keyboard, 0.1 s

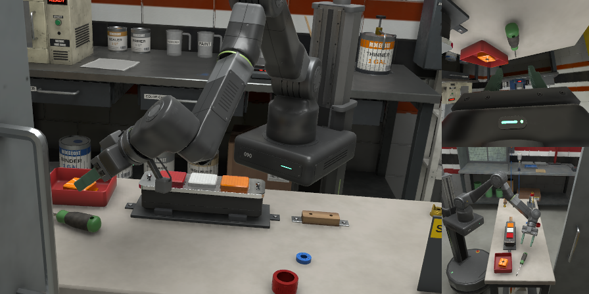R -231 425 915, -69 64 32, -42 0 -91, 56. Base. Camera 546, 2 36 93, 100 -5 0

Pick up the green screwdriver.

> f1
